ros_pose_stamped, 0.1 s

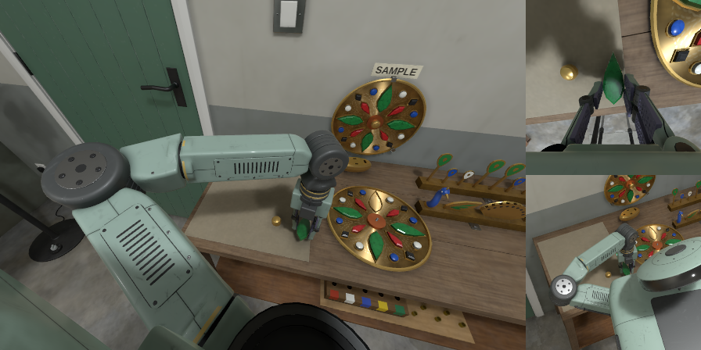R 537 49 835, 0 0 -100, 3 -100 0, 34. Base. Camera 231 34 1308, 65 29 -70, 41 -91 0
pose: {position: {x: 0.5374, y: 0.0487, z: 0.8346}, orientation: {x: 1.000, y: 0.017, z: -0.001, w: 0.000}}
gripper: {position: 0.0343}
base: {forward: 0.0000, left: 0.0000, turn_left: 0.000}

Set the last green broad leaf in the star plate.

pose: {position: {x: 0.5762, y: 0.0134, z: 0.8366}, orientation: {x: 1.000, y: 0.017, z: 0.001, w: 0.001}}
gripper: {position: 0.0269}
base: {forward: -0.0002, left: -0.0003, turn_left: 0.000}
